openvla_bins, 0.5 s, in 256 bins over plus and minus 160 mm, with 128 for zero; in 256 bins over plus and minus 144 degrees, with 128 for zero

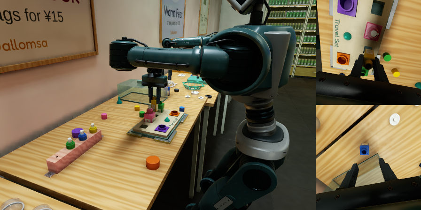R 52 -176 1297, -1 94 35, 72 26 -65, 52. L -15 -21 966, 0 94 35, -92 -14 36, 25. Base. Camera 1283, 1 -93 -36

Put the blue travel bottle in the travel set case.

129 148 147 128 135 131 122 128 140 133 128 128 128 45 128 128 128
